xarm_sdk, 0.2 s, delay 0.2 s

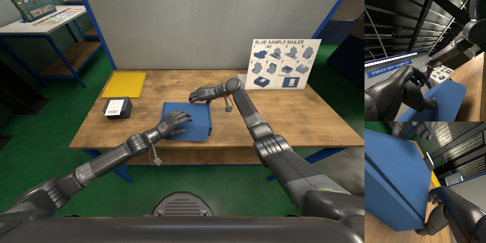R 607 -95 906, 38 21 -90, -2 97 22, 71, tips 14 3 124, 20 90 125, 4 90 125, -13 91 122, -27 91 108. L 416 -18 960, 50 -69 -53, -27 46 -85, 51, tips 21 -12 125, 21 -78 125, 4 -78 125, -12 -79 122, -28 -80 109. Base. Head 0 52. Camera 72 0 1427, 61 0 -79, 0 -100 0
right.set_servo_cartesian([606.9, -94.7, 906.1, 166.0, 21.7, 175.9])
right.set_gripper_position(631)
right.move_thumb(14.5, 3.5, 124.1)
right.move_index(20.2, 89.6, 125.3)
right.move_middle(4.2, 90.0, 125.1)
right.move_ring(-12.7, 90.6, 121.7)
right.move_little(-27.2, 91.2, 108.5)
left.set_servo_cartesian([415.6, -17.7, 960.1, -122.2, 2.7, -145.8])
left.set_gripper_position(456)
left.move_thumb(21.1, -11.6, 124.7)
left.move_index(20.6, -78.1, 125.2)
left.move_middle(4.4, -77.9, 125.2)
left.move_ring(-12.3, -78.7, 121.7)
left.move_little(-27.7, -80.2, 109.4)
base.move(0.0, 0.0, 0.0)
head.move(0.0, 51.6)

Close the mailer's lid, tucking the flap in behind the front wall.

right.set_servo_cartesian([606.5, -94.2, 905.6, 166.1, 21.8, 176.1])
right.set_gripper_position(638)
right.move_thumb(15.7, 3.5, 125.1)
right.move_index(21.3, 90.3, 125.0)
right.move_middle(4.2, 89.7, 125.2)
right.move_ring(-12.9, 91.0, 121.5)
right.move_little(-27.3, 92.1, 108.5)
left.set_servo_cartesian([430.9, -17.8, 998.5, -121.9, 3.0, -145.7])
left.set_gripper_position(431)
left.move_thumb(12.6, -14.6, 124.5)
left.move_index(20.7, -78.7, 125.1)
left.move_middle(4.4, -77.8, 125.2)
left.move_ring(-12.3, -78.2, 121.7)
left.move_little(-27.7, -80.2, 109.3)
base.move(0.1, 0.2, 0.0)
